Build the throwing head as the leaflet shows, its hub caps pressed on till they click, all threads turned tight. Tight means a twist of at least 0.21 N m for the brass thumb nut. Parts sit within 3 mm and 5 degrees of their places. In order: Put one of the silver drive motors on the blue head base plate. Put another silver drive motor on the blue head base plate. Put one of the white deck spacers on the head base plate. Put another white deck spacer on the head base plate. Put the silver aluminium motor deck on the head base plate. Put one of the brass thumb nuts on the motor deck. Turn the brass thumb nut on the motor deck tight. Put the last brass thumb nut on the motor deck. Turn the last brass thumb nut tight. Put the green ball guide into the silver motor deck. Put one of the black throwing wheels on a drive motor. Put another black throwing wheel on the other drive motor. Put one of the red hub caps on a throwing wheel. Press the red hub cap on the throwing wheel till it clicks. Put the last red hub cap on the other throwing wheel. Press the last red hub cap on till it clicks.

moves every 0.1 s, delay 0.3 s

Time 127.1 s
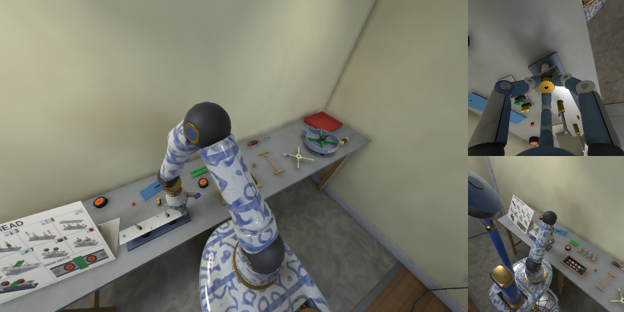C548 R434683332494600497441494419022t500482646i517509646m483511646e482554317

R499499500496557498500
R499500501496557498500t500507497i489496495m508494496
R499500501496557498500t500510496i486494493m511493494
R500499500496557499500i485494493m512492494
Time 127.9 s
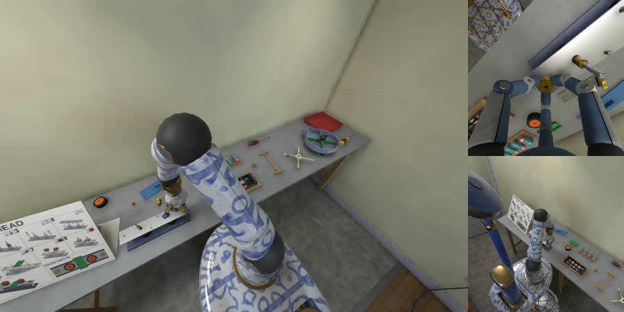C548 R434683332494600497424498564022t500481646i516509646m483509646e474552305

R500500500496557498500
R500500499496557498500m513492494
R500500499496556498500
R500500499496557498500
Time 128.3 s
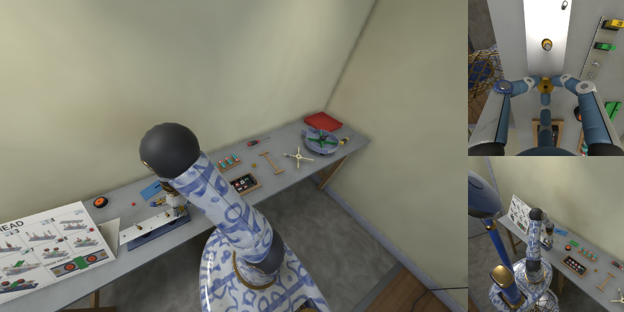C548 R434683333493600497511504599022t500481646i516509646m483509645e468553299

R499500499496556498500
R499500499496556498500
R499500499495557498500t500508497i490494495m510494495
R499500499495557498500t500502499i496498498m504497498
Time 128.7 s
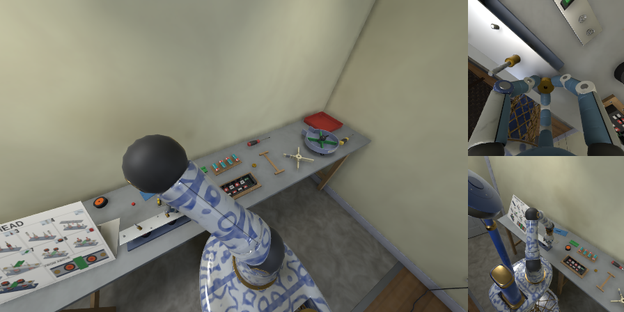C548 R434683333493600497583507555022t500481646i515509646m482510646e464555293

R499500499496555498500t500499500i500499500m499500500e487509482
R499500499497547498500t500498500i500500499
R499501499497534498500t500498500i500501500m498500500
R500501499499506500500t500497500i499502500m498500500
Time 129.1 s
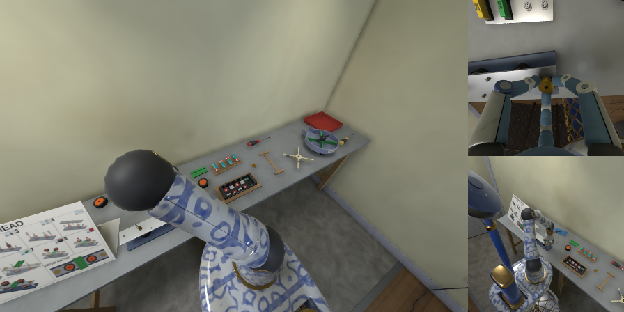C548 R434683333493600496598506482022t500482646i516510646m483511646e459558287

R501500499501478501500t500497500i499502500m498501500
R501499499503459501500i499502499m499500500
R500498500504448502500i499502499
R501498500504444502500i499501499
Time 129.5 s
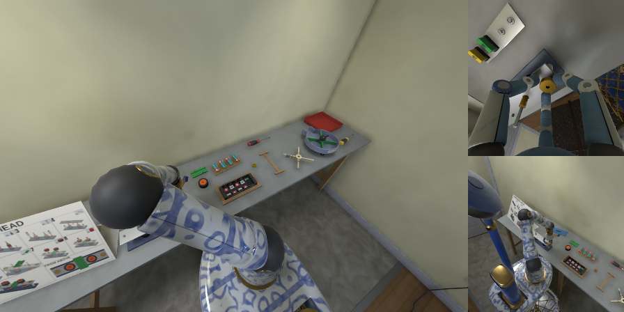C548 R434683333494600497572502430027t500479646i520510647m481511646e456560282

R501498500504443502500
R500498500504444502500i501500500
R500498500504444502500t500499500i502500500m499501500
R500498500504444502500i502500500
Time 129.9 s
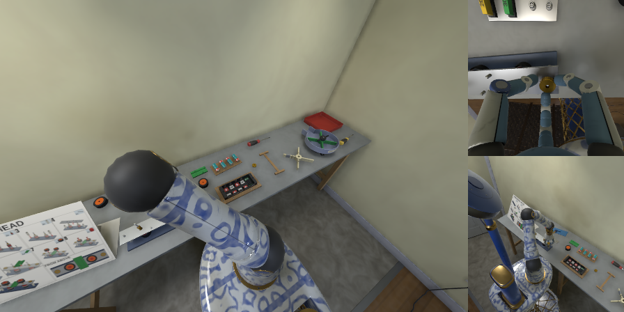C548 R434683333494600497600506499030t500477646i519513646m480511646e461557288

R501499500504444502500t500499500i502500500
R501499500504444502500t500499501i501500501
R501499500503443502500
R500499501503444502500
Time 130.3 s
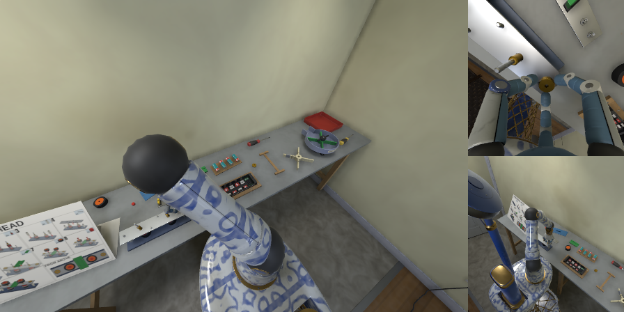C548 R434682332494600497566506575032t500476646i521513646m479512646e466554294

R500499501504445502500
R500499500504445502500
R500500500503444502500
R500500500503443502500
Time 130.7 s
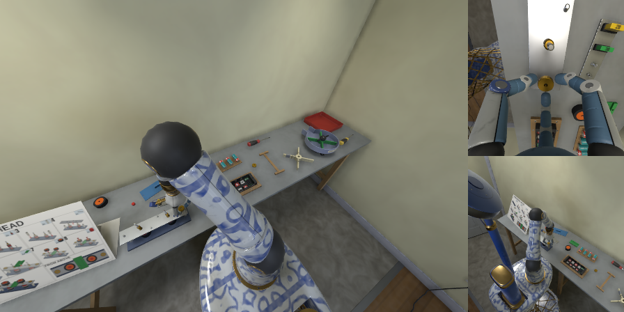C548 R434682332494600497486502599034t500475647i522513647m479512646e471552300

R501500500504444502500
R501500500504445502500
R500500500504444502500e508501510
R500500500504444502500
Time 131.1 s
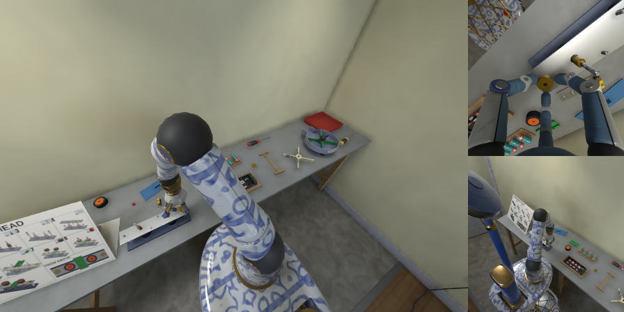C548 R434682333494600497422497563033t500475647i522513647m479512646e475552306

R501500500503444501500
R501501500503444501500
R500501501504444502500
R500501500504444502500
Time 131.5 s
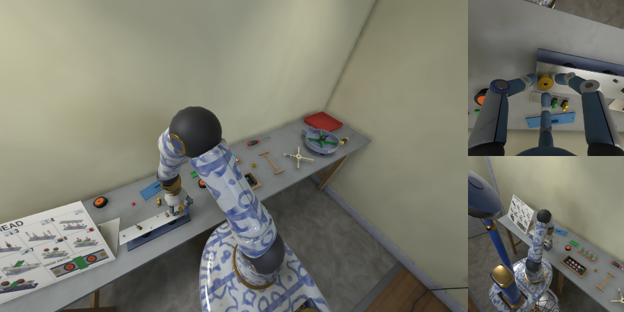C548 R434681332493600497404493473033t500475647i522513647m479512646e479552311

R501501500504444502500
R500501501503444502500
R500501500503444502500
R501502500504444502500
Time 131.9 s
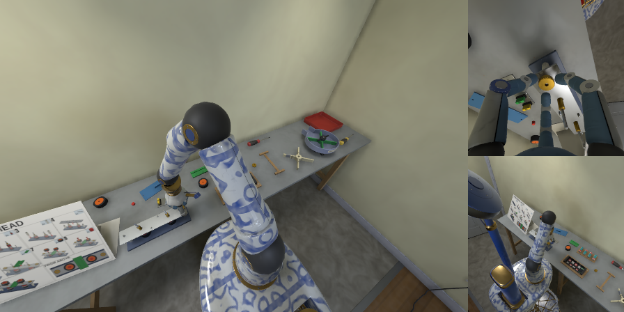C548 R434682332494600497458495409033t500475647i522513647m479512646e483553317

R501503500504446502500t500504500i498498500m502499501
R500502500503453501500t500505500i496497500m504498501
R500500500502464501500m504498500
R500500500501480501500t500504498i495497498m505497498
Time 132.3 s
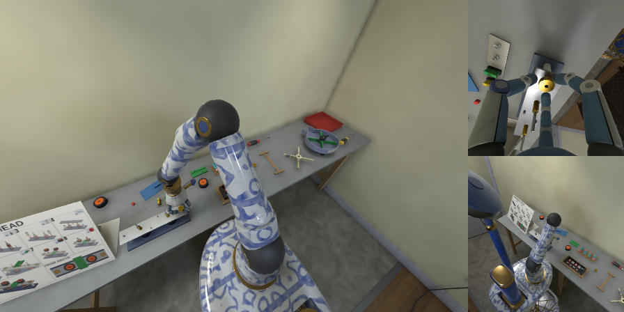C548 R434683333494600497541500409033t500475647i522513647m479512646e488556324

Rt500501500i498499500m503499499
hold
Rm503499499
R501500500500503500500m504499499
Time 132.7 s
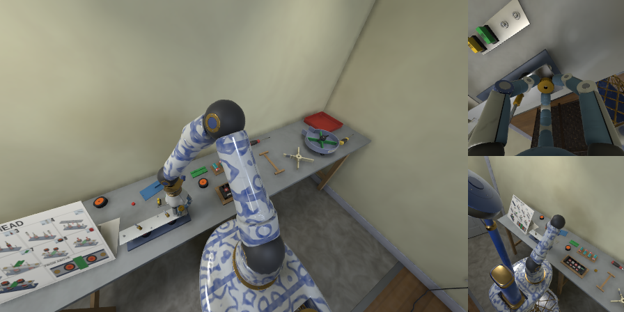C548 R434683332494600497583503444025t500480647i518510646m481510647e491559329

R501500500499515500500t500501499
R500500500498529499500
R500500500497542498500m504498499e488493485
R500500500497551498500
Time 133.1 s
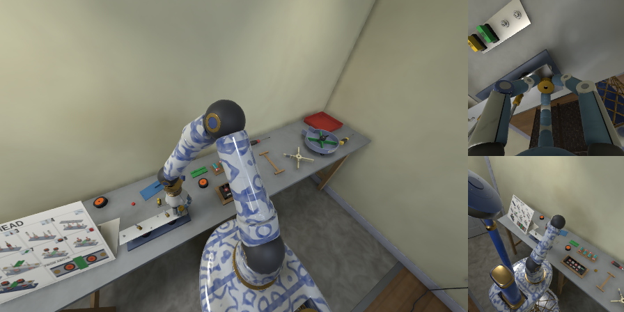C548 R434683332493600497582504443025t500480647i517510647m481511647e491559329

R500499500497555498500m504497499
R500499500496556498500m503496498
R500500500496556498500t500502499
R500500500497557498500t500502500i498501499m503495498
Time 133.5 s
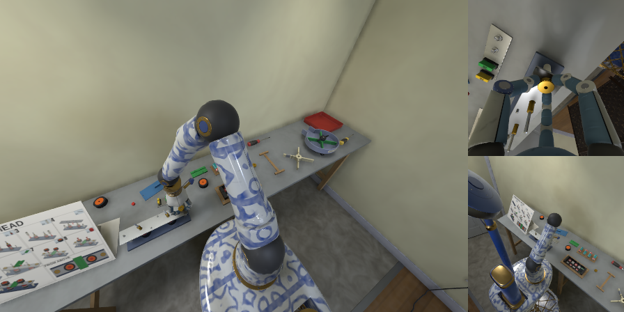C548 R434683332494600497536499407025t500480647i518510647m483512647e487556324

R500499500497556498500
R500499500496556498500
R500500500496556498500m502495498
R500500500496556498500t500502499
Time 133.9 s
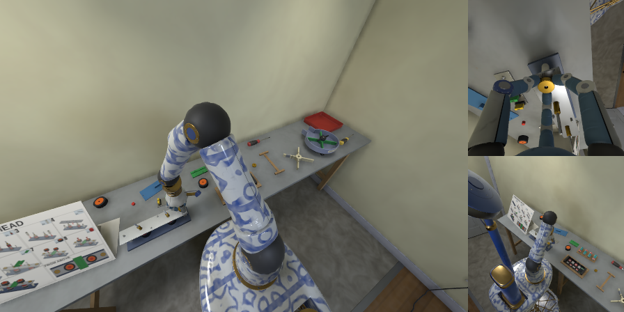C548 R434683332494600496462494408024t500480646i518510647m483512647e482554317

R500500500496556498500i497499499m502495498
R500500500497556498500
R499500500497556498500
R499500500496557498500
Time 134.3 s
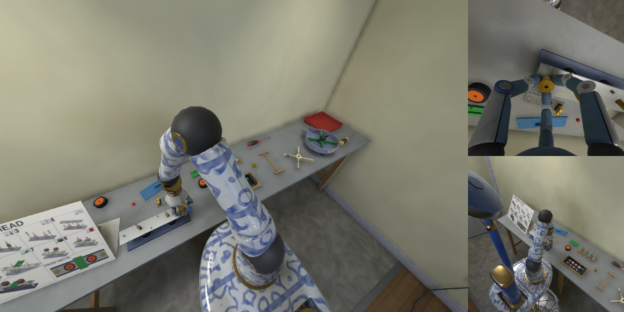C548 R434683332494600496403493478025t500480647i518511647m483511647e478553312

R500500500496557498500t500503499i497499499
R500500499496556498500e488500484
R500500499496555498500t500504498m502496499
R500500499496555498500
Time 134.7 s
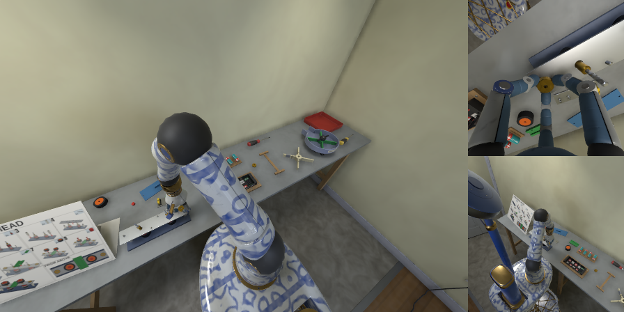C548 R434683333494600497420497560024t500479647i518510647m483510646e474553306

R500500499497556498500t500504499
R500500499496557498500t500504499i497499499
R499500500496556498500
R499500500496555498500
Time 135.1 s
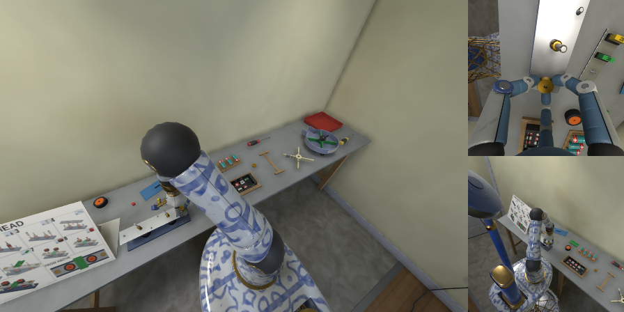C548 R434683332494600496492503600024t500479647i517510647m483511647e469553300

R499500499496555498500
R500500500496557498500m504494498
R500500500496556498500e487507482
R501500500496556497500t500499499i497503498m503496498
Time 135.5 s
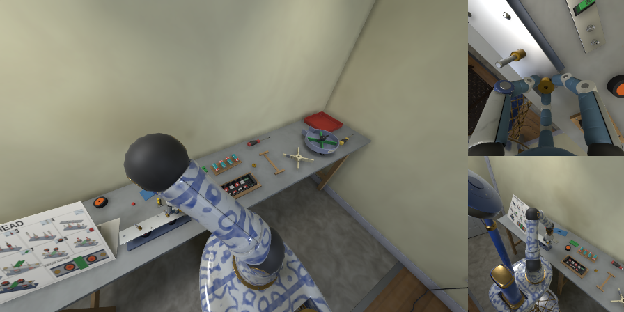C548 R434683332494600496570507571024t500481646i518509647m482511647e464555294

R500500499496556497500t500495499i501505498m500498498
R500500500496554498500t500494499i500505498m499500498
R500500500497547498500t500495500i501504499m498501499
R500500500498534498500t500497501m498503500
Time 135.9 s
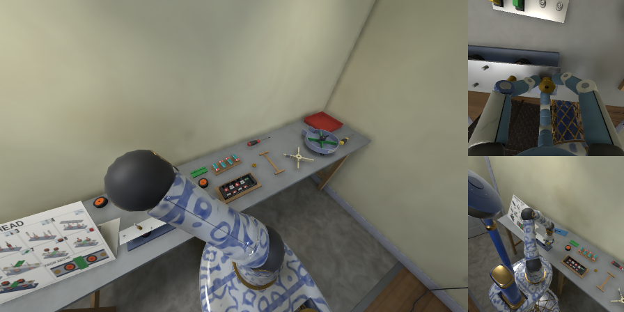C548 R434683333493600496599506492024t500481646i519509647m482508647e459558287

R500500500500506499500t500499501i502500501m497504501
R500500500502479501500i502499502
R500498500503461502500m499502501
R501495500503450502500i500499501
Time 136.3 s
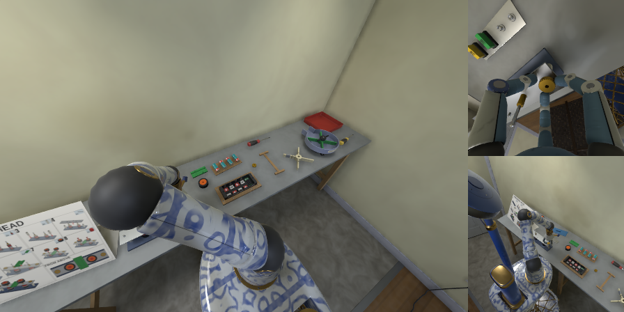C548 R434683332494600497575503434031t500475645i520514645m480509645e455561281

R501495500504446502500
R500497500504446502500
R500498500504446502500
R500499501504447502500
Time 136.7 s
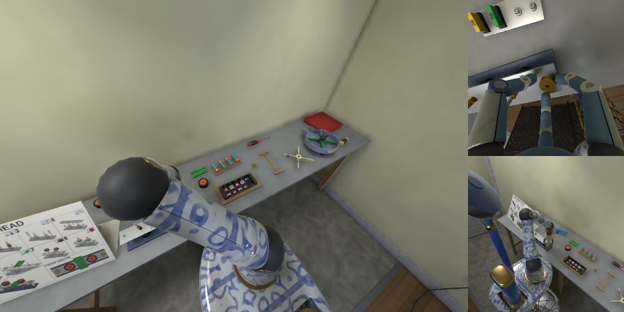C548 R434683332494600497597505474035t500475646i522513647m478512646e459558285

R500500500503447502500
R500500500503446502500
R500500500504446502500
R501501500504446502500
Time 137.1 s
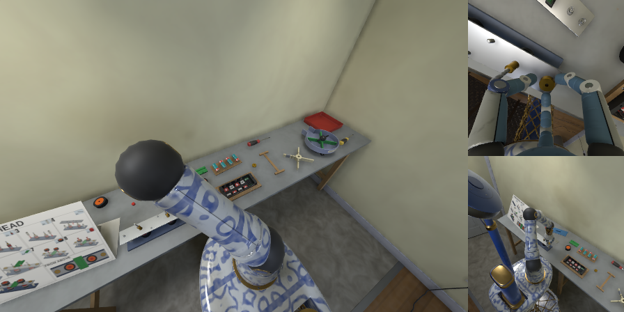C548 R434682332494600497584507554034t500475646i522513647m478513646e464554291

R501503500504446502500
R500504501503448502500t500502500i497498499m502499500
R500503500503456501500t500504500i495497499m504498500e504501510
R500501500502466501500t500504500i496497500m504498500
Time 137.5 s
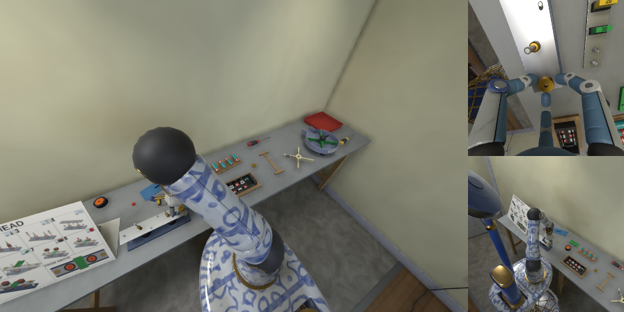C548 R434682332494600497517504598034t500475646i522513647m478513646e468553297

R500500500501481501500t500501500i499499500m501499500
Rt500504498i495497497m506496497
Rt500508497i489494495m511494495
Ri491495496m509495496
